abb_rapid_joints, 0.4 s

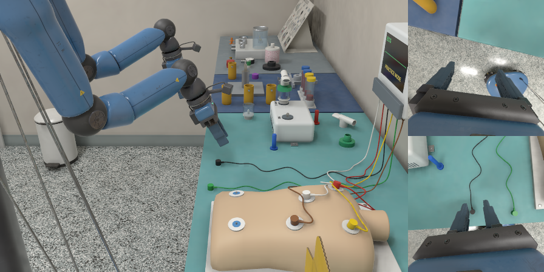R joints -34 13 86 -20 -81 -131, 539 7 93, 44 -11 -89, -25 -97 0, 34. L joints 24 9 101 6 -96 141, 504 376 124, 24 -1 -97, -27 -96 -6, 94. Torso joints 818. Base. Camera 227 -1056 633, 21 88 -43, 97 -25 -3
T_ROB_R: MoveAbsJ [-34.4,12.9,86.3,-20.2,-80.9,-131.2], vmax, fine, tool0;
T_ROB_R: g_MoveTo 34.1;
T_ROB_L: MoveAbsJ [23.6,8.7,100.5,5.9,-96.4,141.4], vmax, fine, tool0;
T_ROB_L: g_MoveTo 94.0;
Set_torso [817.7];
Set_base [0.0,0.0,0.0];

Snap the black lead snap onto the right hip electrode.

T_ROB_R: MoveAbsJ [-36.8,15.1,75.2,-21.0,-73.3,-127.7], vmax, fine, tool0;
T_ROB_L: MoveAbsJ [23.6,8.7,100.6,5.9,-96.4,141.4], vmax, fine, tool0;
Set_base [0.2,0.0,0.0];
